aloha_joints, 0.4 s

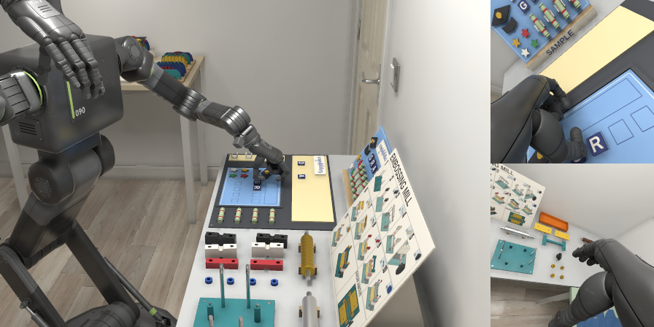R joints 115 58 -54 82 -101 114 -161, 425 -408 549, -1 0 -100, 100 0 -1, 96, tips 15 -12 123, 21 106 124, 4 106 125, -13 107 122, -28 104 102. L joints 15 46 -27 111 18 -78 56, 451 323 19, 0 0 -100, -93 -37 0, 18, tips 17 -23 106, 17 -70 108, 7 -43 74, -10 -40 66, -21 -39 59. Torso joints 347. Base. Camera 1080 -1048 818, -42 80 -44, 89 45 -2
[0.267, 0.803, -0.463, 1.933, 0.309, -1.358, 0.978, 0.19, 0.017, -0.023, 0.106, 0.017, -0.070, 0.108, 0.007, -0.043, 0.074, -0.010, -0.040, 0.066, -0.021, -0.039, 0.059, 2.003, 1.016, -0.935, 1.423, -1.764, 1.993, -2.814, 1.00, 0.015, -0.012, 0.123, 0.021, 0.106, 0.124, 0.004, 0.106, 0.125, -0.013, 0.107, 0.122, -0.028, 0.104, 0.102, 0.347, 0.000, 0.000, 0.000]

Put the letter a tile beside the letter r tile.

[0.347, 0.846, -0.410, 1.704, 0.422, -1.192, 0.827, 0.19, 0.017, -0.023, 0.106, 0.017, -0.070, 0.108, 0.007, -0.043, 0.073, -0.010, -0.040, 0.065, -0.021, -0.039, 0.060, 2.003, 1.017, -0.935, 1.424, -1.764, 1.993, -2.814, 1.00, 0.015, -0.012, 0.123, 0.021, 0.106, 0.124, 0.004, 0.106, 0.125, -0.013, 0.107, 0.122, -0.028, 0.104, 0.102, 0.347, 0.000, 0.000, 0.000]
